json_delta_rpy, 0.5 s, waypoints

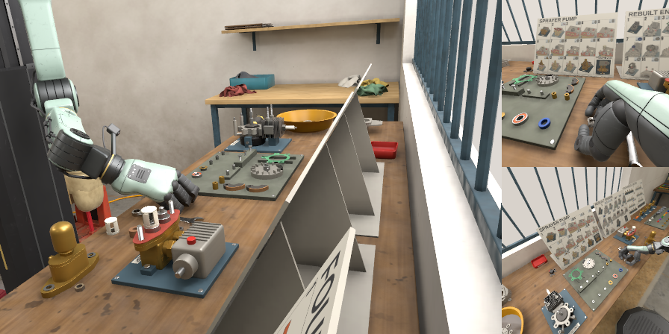R 494 -119 1, 13 60 -79, 99 -11 8, 11, tips 22 34 129, 23 76 130, 8 53 89, -13 48 82. Base. Camera 936 -872 363, -32 89 -32, 95 31 -7

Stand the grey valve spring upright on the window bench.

{"arm": {"position": {"x": 0.6, "y": -5.1, "z": 1.7}, "rotation": {"roll": -14.5, "pitch": -0.4, "yaw": 0.5}, "grip": 0.10, "thumb": {"thumb_x": -1.2, "thumb_y": -0.1, "thumb_z": 0.4}, "index": {"index_x": -0.4, "index_y": 0.0, "index_z": 0.0}, "middle": {"middle_x": -0.1, "middle_y": 0.1, "middle_z": 0.2}, "ring": {"ring_x": 0.0, "ring_y": 0.9, "ring_z": -2.8}}}
